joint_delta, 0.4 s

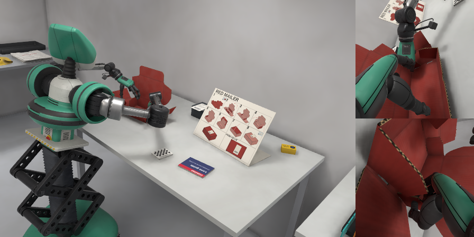R joints 85 49 -82 99 67 -39 -44, 635 -114 37, 64 -14 -76, 11 99 -9, 0, tips 17 36 106, 20 50 105, 6 45 62, -11 43 56, -22 42 51. L joints 96 50 -79 111 92 -50 -15, 516 30 134, 17 -12 -98, -29 94 -16, 96, tips 16 12 123, 24 -106 124, 7 -106 125, -10 -40 66, -21 -39 60. Torso joints 176. Base. Camera -775 -1327 858, 73 55 -42, 62 -78 6

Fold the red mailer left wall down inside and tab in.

R501496500493505499495500t503520488i503484488m500500501r500500500l501499500 L500499500499500500499500t500500500i500500500m500500500r500500500l500500500 B500500500
